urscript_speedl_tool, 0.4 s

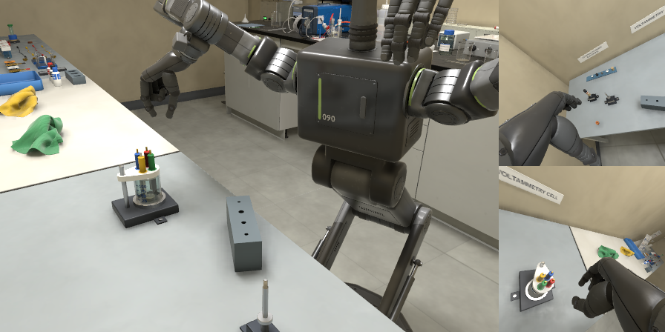R -199 287 905, -3 100 0, -98 -3 22, 11, tips 15 28 125, 16 66 125, 7 43 74, -10 40 66, -22 40 59. L 213 95 585, 0 100 0, 62 0 78, 96, tips 15 12 123, 21 -106 124, 4 -106 125, -13 -107 122, -28 -104 102. Base. Camera 504, 0 42 91, 100 1 0

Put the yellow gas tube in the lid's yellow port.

halt
